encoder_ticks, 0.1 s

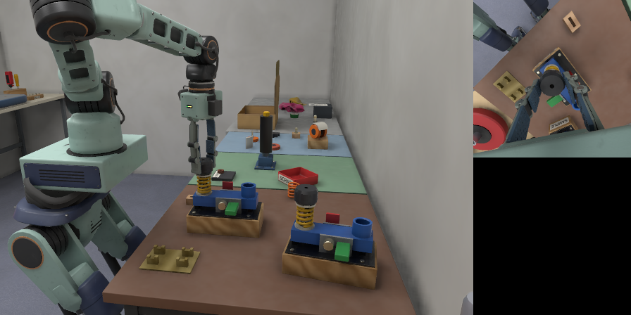R joints -108 -62 -78 141 -62 75 -86, 308 22 176, -1 0 -100, 42 91 0, 48. Torso joints 329. Base. Camera 545 -907 483, -15 94 -29, 99 16 -1
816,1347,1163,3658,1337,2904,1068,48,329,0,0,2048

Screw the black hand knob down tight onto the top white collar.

833,1409,1145,3659,1366,2844,1336,43,329,0,0,2048
